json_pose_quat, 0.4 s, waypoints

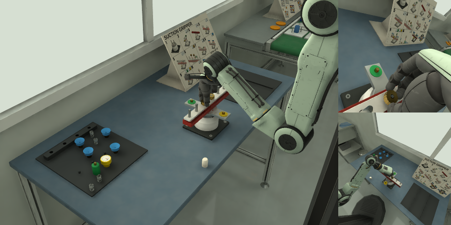R 402 -262 148, 0 0 -100, 17 -98 0, 15, tips 13 40 147, 33 77 150, 8 73 149, -13 52 67. Base. Camera 290 921 916, 18 -80 -57, -98 -21 -1
{"arm": {"position": [0.402, -0.262, 0.148], "rotation": [0.001, 0.996, 0.088, 0.000], "gripper": 0.015, "thumb": [0.013, 0.040, 0.147], "index": [0.033, 0.077, 0.150], "middle": [0.008, 0.073, 0.149], "ring": [-0.013, 0.052, 0.067]}, "base": [0.000, 0.000, 0.000]}

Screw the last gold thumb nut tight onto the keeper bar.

{"arm": {"position": [0.404, -0.260, 0.149], "rotation": [0.001, 0.994, 0.107, 0.000], "gripper": 0.022, "thumb": [0.013, 0.036, 0.147], "index": [0.033, 0.081, 0.150], "middle": [0.008, 0.077, 0.149], "ring": [-0.013, 0.052, 0.068]}}
